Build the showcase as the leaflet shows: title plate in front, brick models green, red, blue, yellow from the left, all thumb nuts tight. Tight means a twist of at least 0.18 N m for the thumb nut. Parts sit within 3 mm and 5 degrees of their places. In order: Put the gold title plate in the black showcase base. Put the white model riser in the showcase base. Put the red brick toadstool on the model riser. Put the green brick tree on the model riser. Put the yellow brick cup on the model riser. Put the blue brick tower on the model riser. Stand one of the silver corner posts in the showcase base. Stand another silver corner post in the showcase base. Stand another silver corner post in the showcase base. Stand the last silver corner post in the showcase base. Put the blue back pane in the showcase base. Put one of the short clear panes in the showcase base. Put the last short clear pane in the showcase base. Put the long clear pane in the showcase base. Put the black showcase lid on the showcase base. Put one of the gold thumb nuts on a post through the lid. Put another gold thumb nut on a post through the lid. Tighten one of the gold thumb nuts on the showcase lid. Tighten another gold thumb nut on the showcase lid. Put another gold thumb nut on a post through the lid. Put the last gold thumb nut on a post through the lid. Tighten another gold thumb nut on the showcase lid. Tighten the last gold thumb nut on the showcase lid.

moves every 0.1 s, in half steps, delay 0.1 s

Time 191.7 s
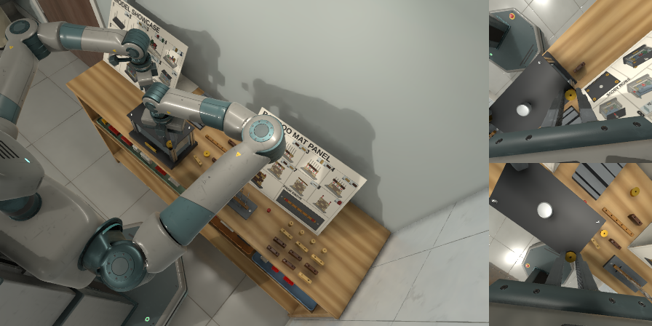C563 R455750390500600499596500473024e526665348 L432750441500600500464500593039e348690446

R499498504502642500500 L498498498500358500500
R500498502502642500500 L498500498500356500500
R500498502502642500500e488470498 L500500498500358500500e502494500
R500498502500644500500 L500498498500358500500
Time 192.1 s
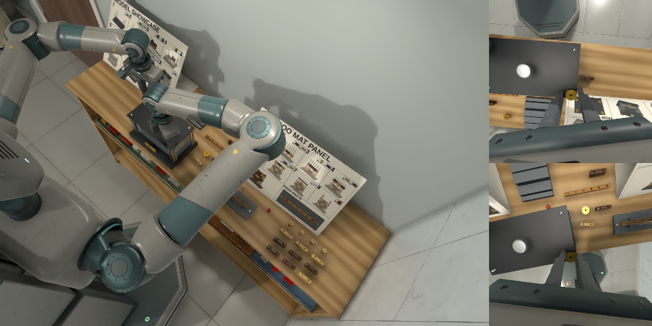C563 R455750390500600500543500410024e525661348 L432750441500600500406500535035e348690446

R500498502500592500500 L500496498502358500500
R500498502502500500500 L500498498500358500500
R500498500502418500514 L500500498500358500500
R500498500502374500510e507526505 L500500500500358500500
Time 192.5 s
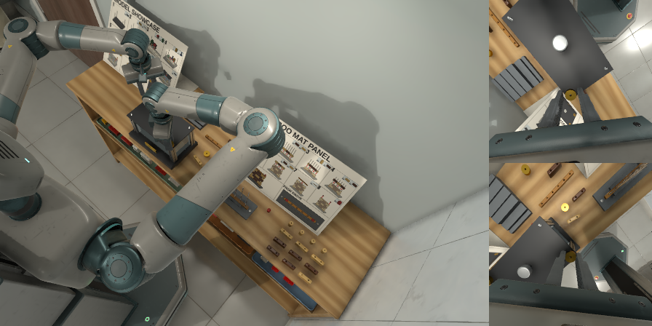C563 R455750390499600500505500400024e523657348 L432750441500600500412500452035e348689446

R500498500500360498500 L500498498500358500500
R500498498500358498500 L500496498500358500500e504490499
R500498498500358500500 L499498496500358500500
R500498498502358500500 L500498498500358500500
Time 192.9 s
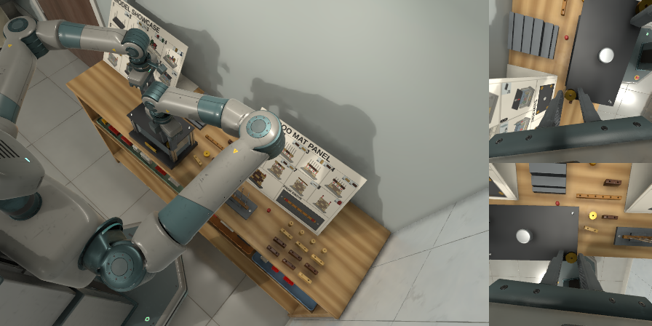C563 R455750391500600500577500436034e525661348 L432750441500600500478500402035e347688446

R502498498502358500500e510528500 L500498498500358500500
R499500496500358500500 L500498498500358502500
R500498498500358500500 L500498498500358502500
R500498498500358500500e507526503 L499498496500358502500
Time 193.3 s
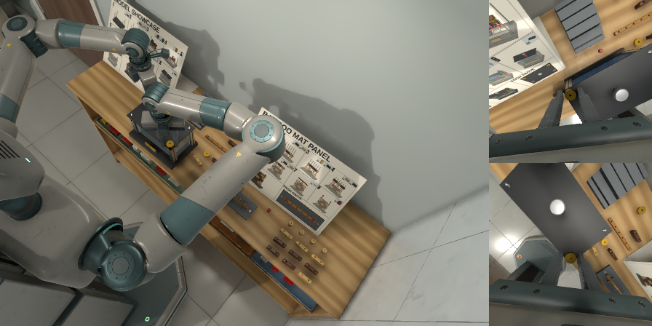C563 R455750391500600500599500516034e526666348 L432750441500600500560500420035e347687446

R502498498500358500500 L500498498502358500500
R500498498500358500500 L500498498502358500500
R500500498500358500500e504524501 L500498498502358500500e502490502
R500498498502358500500 L500498498500358500500
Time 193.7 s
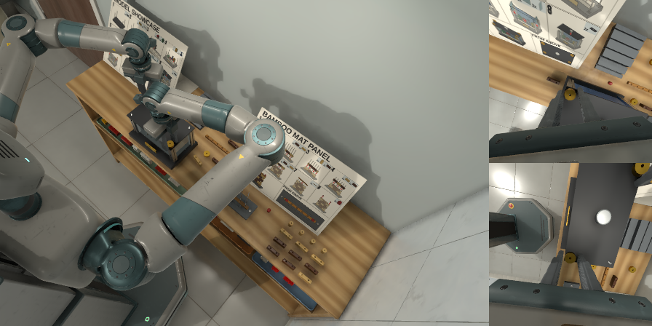C563 R455750391500600500552500585034e528670349 L432750441500600500600500492035e347686446

R500500498500358500500 L500496498500360500500
R499500496500358500500 L500496498500426500500
R500498498500358500500e501520504 L500498498500518500485
R500498498502358500500 L500498498500596500500
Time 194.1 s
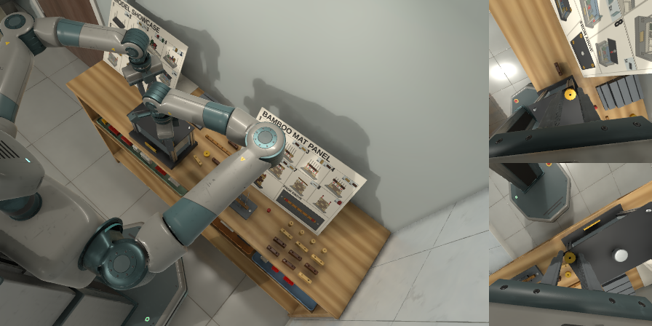C563 R455750391500600500470500595034e528674349 L432750441500600500584500554029e347685445

R500498498502358500500 L502500498500630500500
R500500498502358498500 L502500498500640500500
R500500498500358498500e499516504 L502498498500642500494e504506501
R500498498500358498500 L502498498500642500500
